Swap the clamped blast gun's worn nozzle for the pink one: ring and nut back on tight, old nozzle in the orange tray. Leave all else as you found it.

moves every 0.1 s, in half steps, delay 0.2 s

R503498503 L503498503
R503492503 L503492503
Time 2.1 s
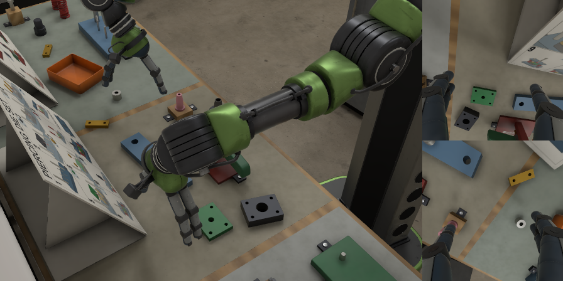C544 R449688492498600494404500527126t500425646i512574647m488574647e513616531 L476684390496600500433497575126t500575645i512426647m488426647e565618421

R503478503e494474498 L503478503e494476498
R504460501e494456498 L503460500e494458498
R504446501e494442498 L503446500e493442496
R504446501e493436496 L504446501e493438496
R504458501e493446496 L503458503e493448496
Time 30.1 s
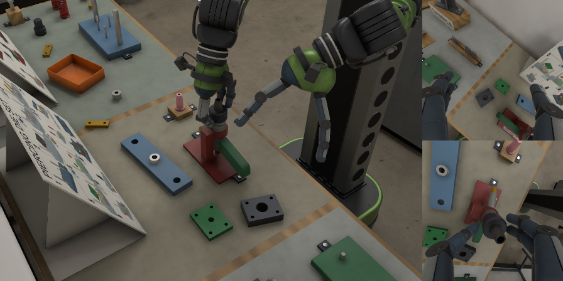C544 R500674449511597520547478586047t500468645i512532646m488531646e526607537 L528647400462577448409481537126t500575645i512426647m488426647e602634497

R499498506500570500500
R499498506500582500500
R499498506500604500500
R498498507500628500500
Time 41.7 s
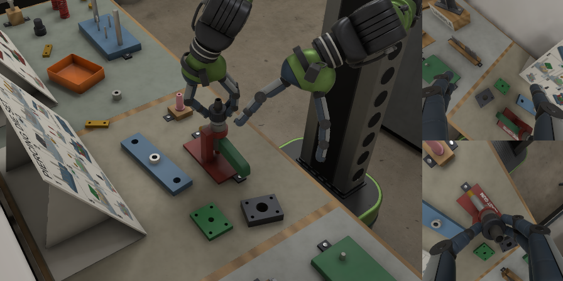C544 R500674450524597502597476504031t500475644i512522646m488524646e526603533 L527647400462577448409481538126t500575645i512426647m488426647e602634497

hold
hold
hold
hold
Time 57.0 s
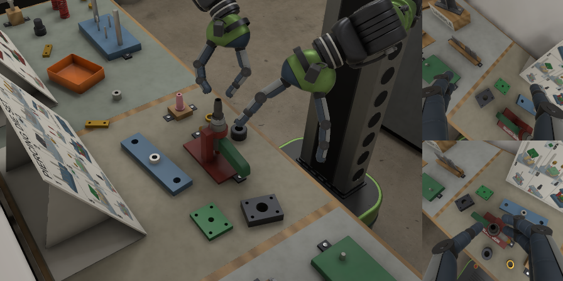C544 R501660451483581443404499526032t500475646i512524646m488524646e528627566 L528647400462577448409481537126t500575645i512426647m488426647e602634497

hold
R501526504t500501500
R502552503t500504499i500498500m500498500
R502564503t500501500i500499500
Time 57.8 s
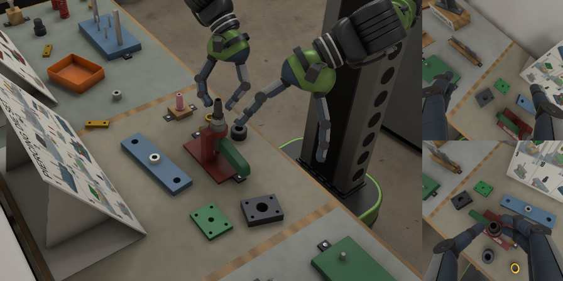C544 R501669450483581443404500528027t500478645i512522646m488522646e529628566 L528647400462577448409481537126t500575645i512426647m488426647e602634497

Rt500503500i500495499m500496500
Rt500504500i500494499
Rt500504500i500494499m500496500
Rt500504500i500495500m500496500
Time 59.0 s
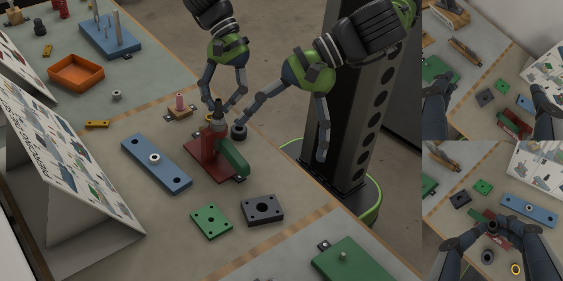C544 R501671451483581443404500528012t500484646i512513647m488514647e529628567 L528647400462577448409481537126t500575645i512426647m488426647e602634497

R500496503
R500486503i500493497
R501474504
R502466503m500492497
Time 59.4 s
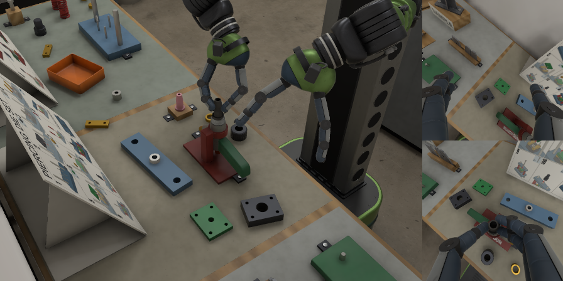C544 R501671451483581444404500528010t500486645i512513646m488514646e529628567 L528647400462577448409481537126t500575645i512426647m488426647e602634497

R502466503
R501474502
R500484503
hold
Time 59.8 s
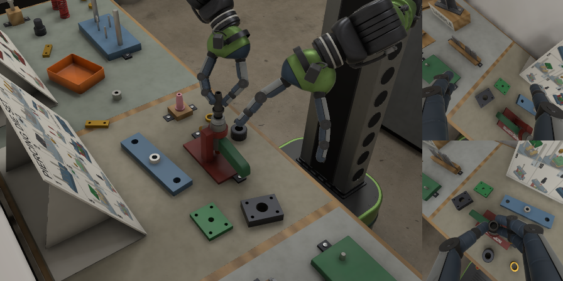C544 R502666451483581443404499528010t500486645i512513646m488514646e529628567 L528647400462577448409481537126t500575645i512426647m488426647e602634497

hold
hold
R486478518502504499500
R469460539503510498500
R441458568503516498500
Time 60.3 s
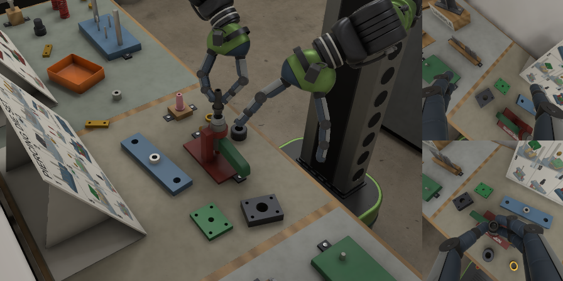C544 R501665451483581444404500528010t500486645i512513646m488514646e529628566 L528647400462577448409481537126t500575645i512426647m488426647e602634497

R420472593505522496500
R412490602505524496500
R412500599506524498500
R422506589506522498500
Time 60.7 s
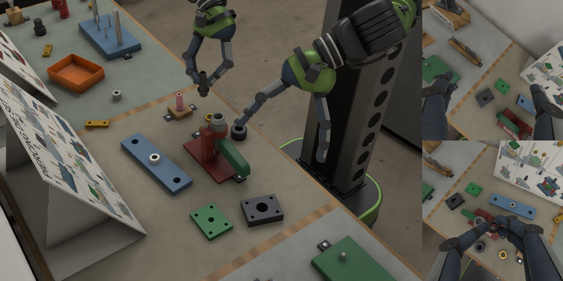C544 R491659461480582447407500536010t500486645i512513646m488514646e528629571 L528647400462577448409481538126t500575645i512426647m488426647e602634497

R427508583504520499500
R420512586504522499500
R407514596504524499500
R395516603504528499500
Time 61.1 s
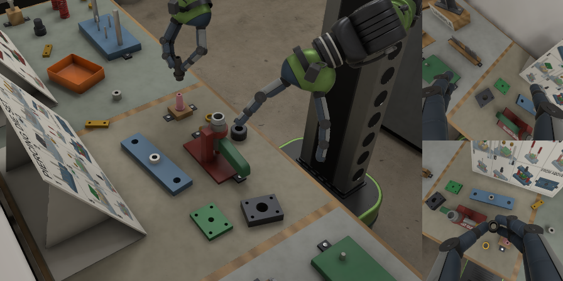C544 R478660476475584452412501548010t500486645i512513646m488514646e527631578 L527647400462577448409481538126t500575645i512426647m488426647e602634497

R389516605506530501500
R385518603506530501500
R381518598504530502500
R377518593504530502500
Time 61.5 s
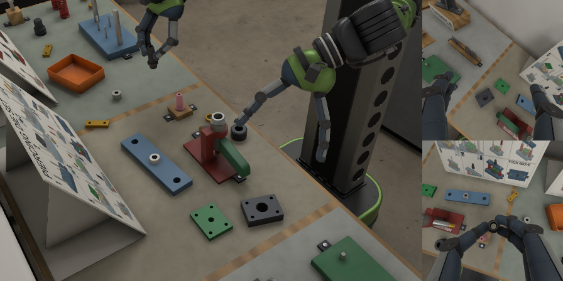C544 R461663492468585458420500560010t500486645i512513646m488514646e526632584 L527647400462577448409481538126t500575645i512426647m488426647e602634496

R373518591504530502500
R370518586502530503500
R369518582502530503500
R368520580501530504500
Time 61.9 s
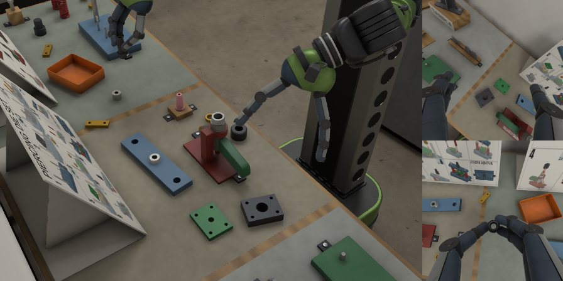C544 R440667507462586466431498573010t500486645i512513646m488514646e521632586 L527647400462577448409481538126t500575645i512426647m488426647e602634496

R369522579501528504500
R372532577499528506500
R380544571499526506500
R414558553501520504500
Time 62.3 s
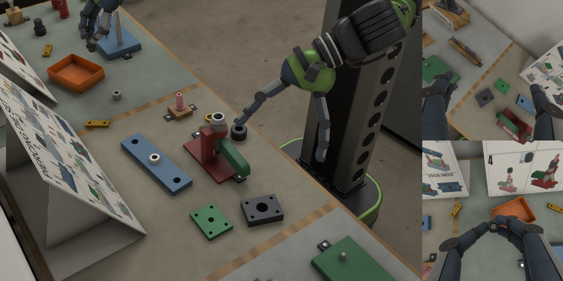C544 R418670519455585473444497583010t500486645i512513646m488514646e512629586 L527647400462577448409481538126t500575645i512426647m488426647e602634496

R451564532
R481552515
R496532505
hold
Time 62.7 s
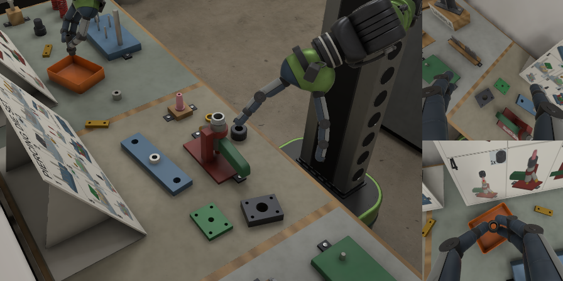C544 R404678527451585478453496588010t500486645i512513646m488514646e504625586 L527647401462577448409481538126t500575645i512426647m488426647e602634497

hold
hold
hold
hold
hold
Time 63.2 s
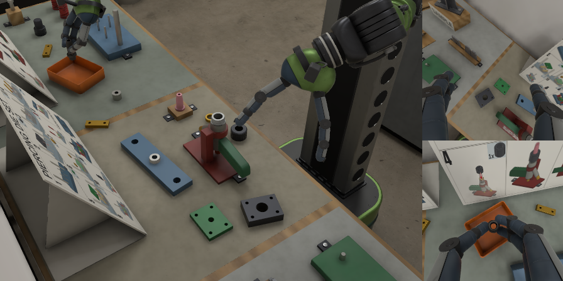C544 R403683528451584478453495588010t500486645i512513646m488514646e503625586 L527647401462577448409481537126t500575645i512426647m488426647e602634497

R503498500
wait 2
R503522500
R503544500
R501564502
R501568502
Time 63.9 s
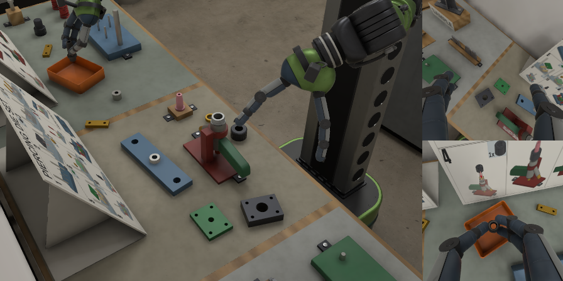C544 R403685528451584478453495588010t500486645i512513646m488514646e503625586 L527647401462576448409481537126t500575645i512426647m488426647e602634497

R501562502
R503548500
R503528500
hold
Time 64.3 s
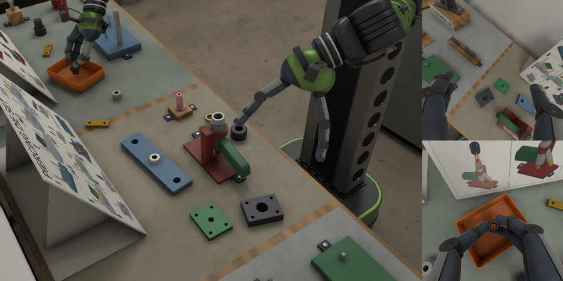C544 R403695527451584478453495588010t500486645i512513646m488514646e500623585 L527647401462577448409481537126t500575645i512426647m488426647e602634497

hold
hold
hold
R501498502t500504499i500497499m500495498
Rt500500501i500499500m500499500
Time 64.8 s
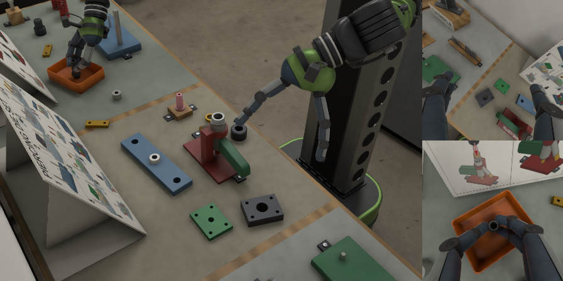C544 R403698527451584478453495588010t500486645i512513646m488514646e499623585 L527647401462576448409481537126t500575645i512426647m488426647e602634497

Rt500499500i500501500m500502500
R501494502t500498499i500503500m500503500
R501474502t500497499i500504500m500504500
R503450500t500501500i500499500m500499500
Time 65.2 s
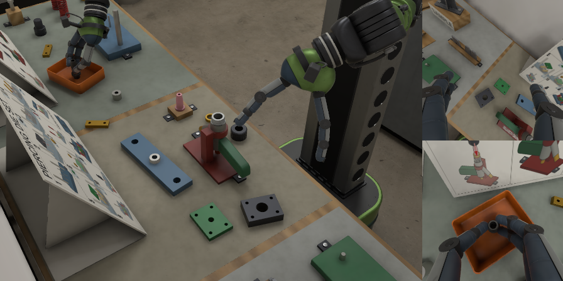C544 R403698527451584478453495588013t500484645i512514646m488515647e499623585 L527647401462577448409481537126t500575645i512426647m488426647e602634497

R507434500t500494500i500506500m500506500
R518432497502500499500t500494501i500506500
R549442482507496492500i500506500
R586460467510492487500t500497500i500504500m500503500
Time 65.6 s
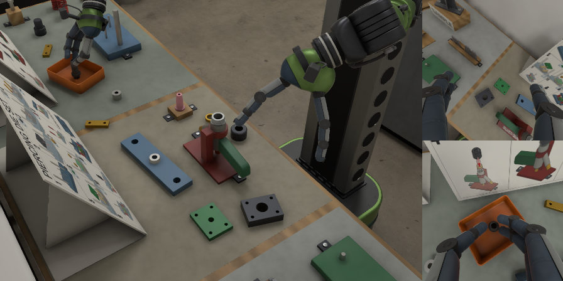C544 R404691527451584478453495588020t500481645i512518646m488519646e501624586 L527647401462577448409481537126t500575645i512426647m488426647e602634497

R606476457514490485500t500498500
R610488457515490484500
R607494456515490484500
R607498456515488484500
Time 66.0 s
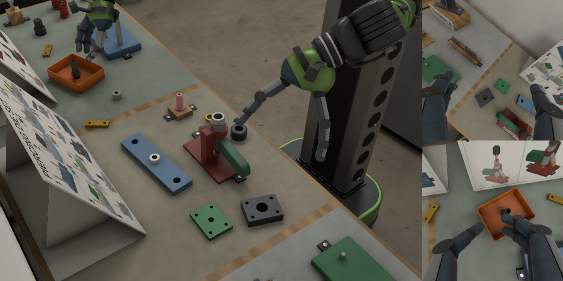C544 R414685523456588481450494586029t500477645i512523646m488523647e508627586 L527647401462577448409481537126t500575645i512426647m488426647e602634497

R618500448517488479500
R628500438517486477500
R637500429518484474500
R634500426518484474500
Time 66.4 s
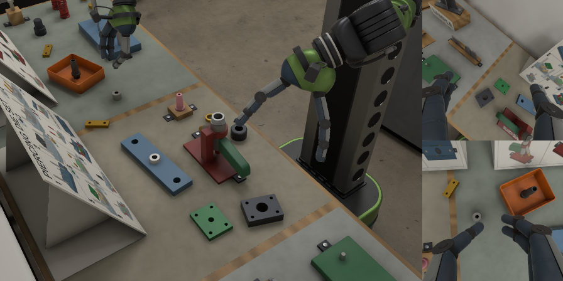C544 R435684514467594488443491582030t500476645i512523646m488523647e515629584 L527647400462577448409481537126t500575645i512426647m488426647e602634497

R618500430515484476500
R601500438513486480500
R598500438511486479500
R599502435513488478500
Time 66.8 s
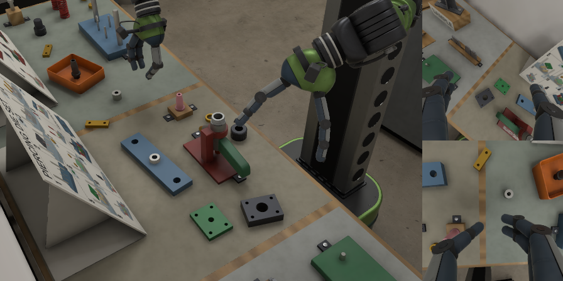C544 R456685503481598495435491576030t500476645i512523646m488523647e519629579 L527647400462577448409481537126t500575645i512426647m488426647e602634497

R593506437511488479500
R578510448509490483500
R553508464506492488500
R531504481
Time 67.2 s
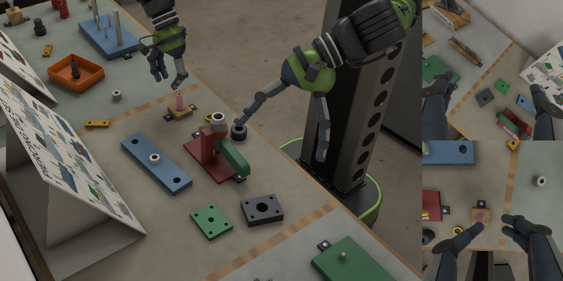C544 R470686494491600500430493571030t500476645i512523646m488523647e519627572 L527647400462577448409481537126t500575645i512426647m488426647e602634497

hold
hold
hold
hold
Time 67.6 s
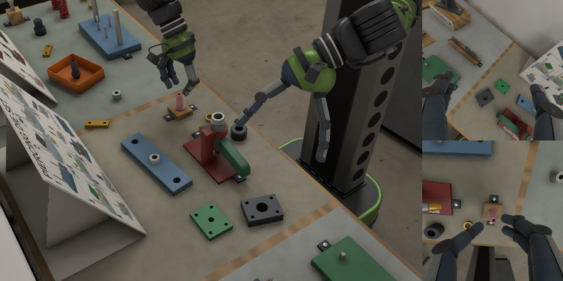C544 R477687489496600503427495568030t500476645i512523646m488523647e519626568 L528647400462577448409481537126t500575645i512426647m488426647e602634497

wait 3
R501500504
hold
hold
R500498503
hold
hold
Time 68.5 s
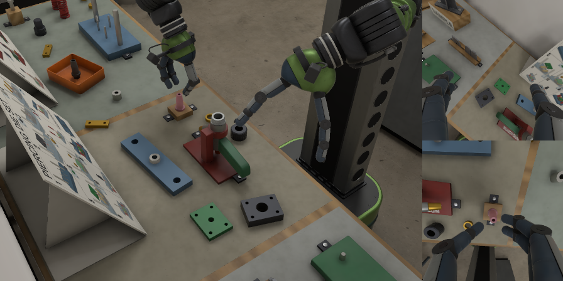C544 R477687489496600503427495568030t500476645i512523646m488523647e519626568 L527647400462577448409481537126t500575645i512426647m488426647e602634497

R500526503t500501500i500499500m500499500
R501552504t500505499i500497499m500496499
R502564503t500501500i500499500m500499500
R502558503t500504499i500497500m500497499
R502538503t500499501i500500501m500501501
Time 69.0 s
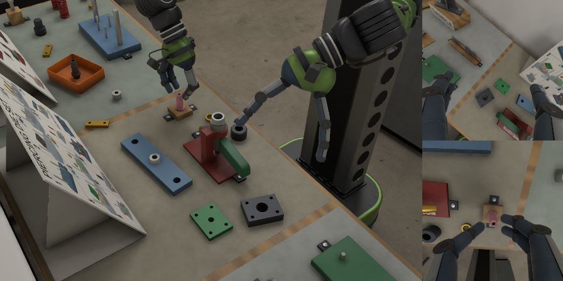C544 R477690489496600503427495568027t500478645i512522646m488522646e519626568 L528647400462577448409481537126t500575645i512426647m488426647e602634497

hold
Rt500498501
Rt500504500i500496500m500496500
Rt500505500i500495500m500494500
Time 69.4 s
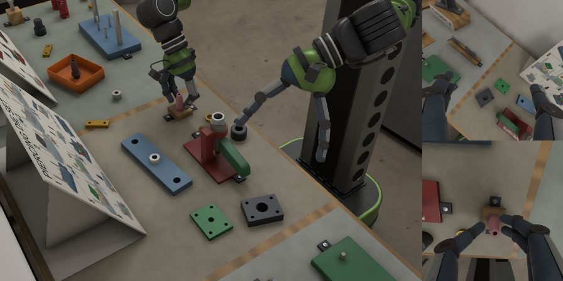C544 R477698489496600503427495568026t500478646i512521647m488522647e518625567 L527647400462577448409481537126t500575645i512426647m488426647e602634497

Rt500505500i500495500m500494500
Rt500505500i500495500m500494500
Rt500505500i500495500m500494500
Rt500505500i500495500m500494500
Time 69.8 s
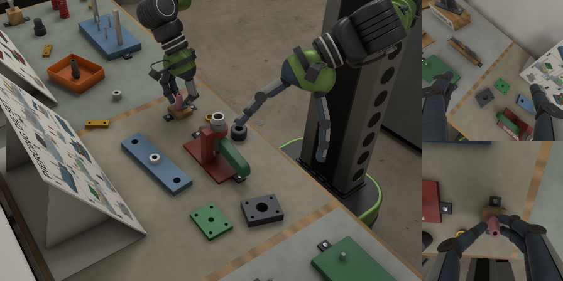C544 R477698489496600503427495568016t500483646i512517647m488516647e518625567 L528647400462577448409481537126t500575645i512426647m488426647e602634497

Rt500501500i500495500m500499500
Rt500502499i500499500m500497499
Rt500506497i500497498m500494497
Rt500508497i500496498m500493497
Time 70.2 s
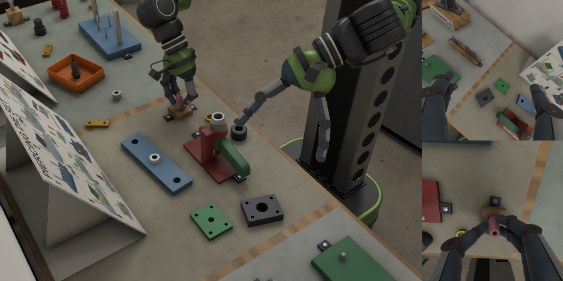C544 R477698489496600503427495568011t500485646i512513647m488514648e518625567 L527647400462577448409481537126t500575645i512426647m488426647e602634497

hold
hold
R500482503i500495498
R500466503
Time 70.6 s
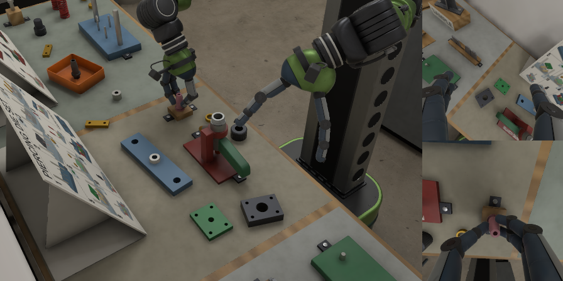C544 R477698489496600503427495568009t500487645i512513647m488512647e518625567 L527647400462577448409481537126t500575645i512426647m488426647e602634497

R500442503
R501422502
R502392499
R505368494
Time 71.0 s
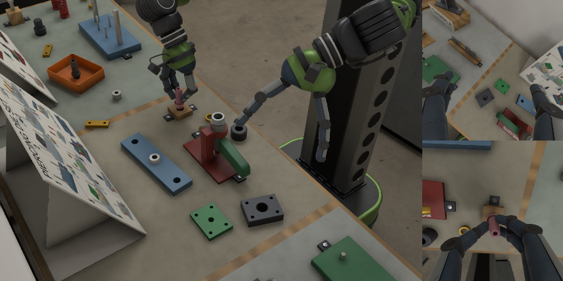C544 R477692489496600503427495568009t500487645i512513646m488512647e519626568 L527647400462577448409481537126t500575645i512426647m488426647e602634497

R514356479500496500500
R525360463502492499500t500508497i500494498m500493498
R536394448502488499500t500509496m500492497
R543432435502486499500
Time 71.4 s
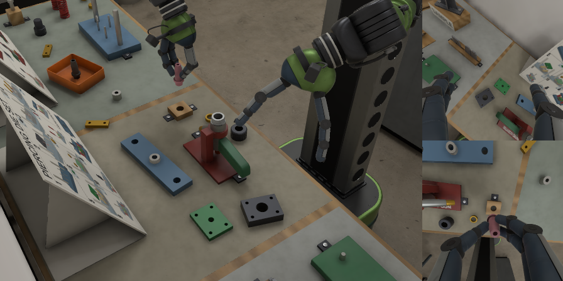C544 R478675488496600502427496568009t500487645i512513646m488512647e519626568 L527647400462577448409481537126t500575645i512426647m488426647e602634497

R554468416499484498500t500507498m500493498
R562486400499482498500t500505498i500495498m500494498
R566494395499480498500
R565496398500480500500t500507498
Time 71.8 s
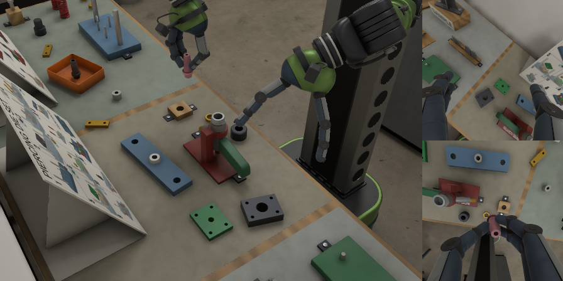C544 R486661475496600503421496561008t500487645i512513647m488512647e518621559 L527647400462577448409481537126t500575645i512426647m488426647e602634497

R562498403500480500500t500508497i500494498m500493497
R558502411499482498500m500492497
R547518429497486500500
R534532452497490500500t500508497
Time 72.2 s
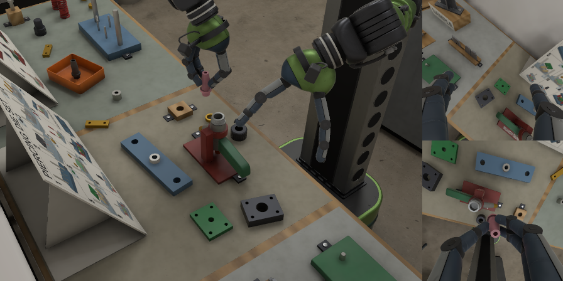C544 R496661458496600503415495552008t500487645i512512646m488512647e519613546 L528647400462577448409481537126t500575645i512426647m488426647e602634497

R519528475
hold
hold
Rt500506498i500495498m500495498
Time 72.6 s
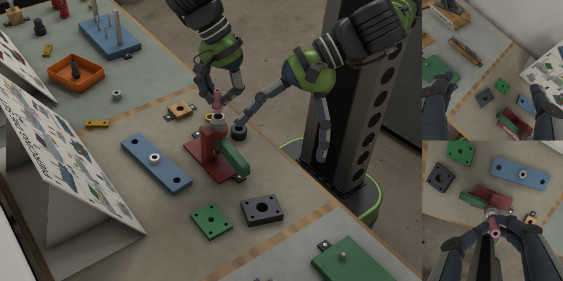C544 R501665449497600502412496547008t500487645i512512646m488512647e519606538 L528647400462577448409481537126t500575645i512426647m488426647e602634497

hold
hold
R501508504m500494498
R501516504
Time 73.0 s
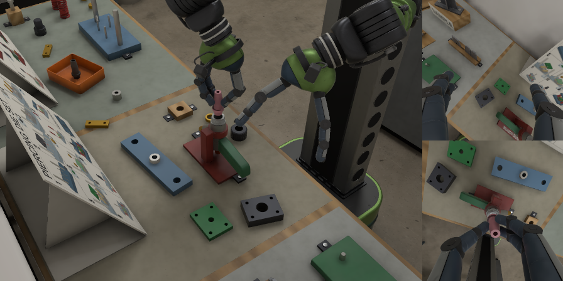C544 R501666449497600502412496547008t500487645i512512646m488513647e520606538 L528647400462577448409481537126t500575645i512426647m488426647e602634497

R501520504
R501520504
R501518504
R501518504
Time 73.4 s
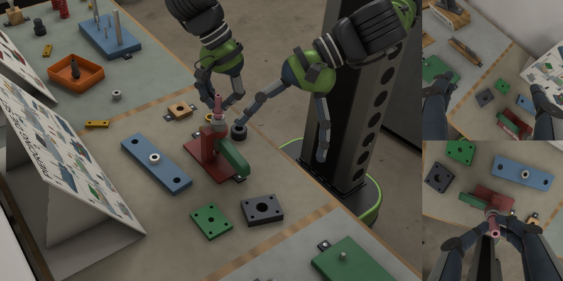C544 R501668449497600502412496547008t500487645i512512646m488512647e519606538 L528647400462577448409481537126t500575645i512426647m488426647e602634497

hold
hold
hold
hold
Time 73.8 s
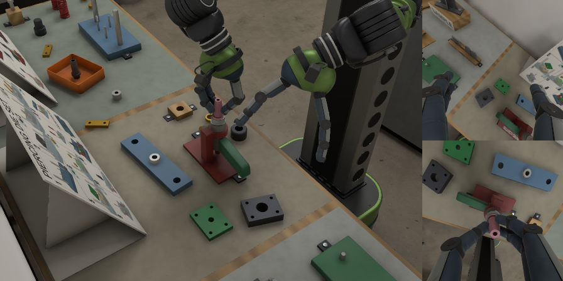C544 R501671450497600502412496547008t500487645i512512646m488512647e519605537 L528647400462577448409481537126t500575645i512426647m488426647e602634497

Rt500503499i500498499m500497499
R500500503500498500500t500501500i500499500m500500501
Rt500498500i500501500m500502500
R501496504500500500500t500497500i500503500m500503500
R501478504t500496500i500504500m500504500
R502456503t500493500i500509500m500508500
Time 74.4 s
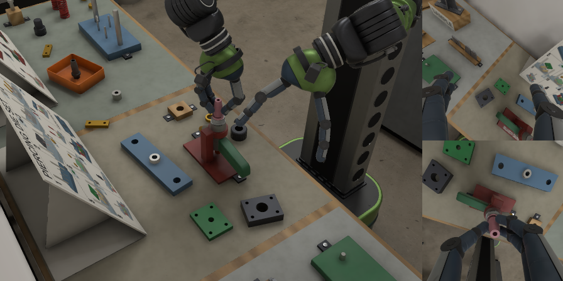C544 R501671449497600502412496547011t500486646i512513647m488514648e519605537 L528647400462577448409481537126t500575645i512426647m488426647e602634497

R501442502t500492500m500508499
R501440504
R501456504
Rm500501500
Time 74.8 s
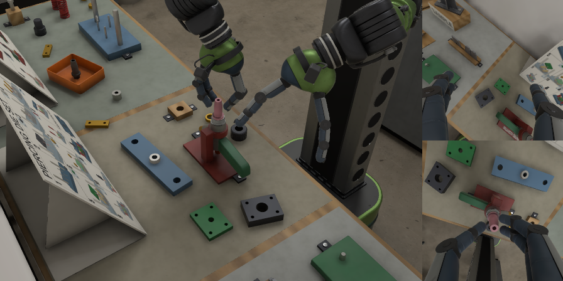C544 R501666449497600502412496547025t500479646i512521647m488520647e520606538 L527647400462577448409481537126t500575645i512426647m488426647e602634497

hold
hold
hold
hold
